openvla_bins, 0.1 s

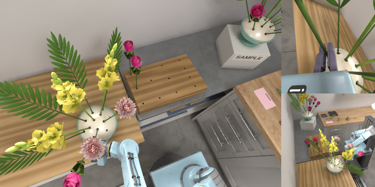R -245 242 756, -98 -2 19, -4 -95 -30, 5. Base. Camera 1793, 7 -39 -92

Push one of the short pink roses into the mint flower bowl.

128 127 135 132 128 128 24 128 128 128
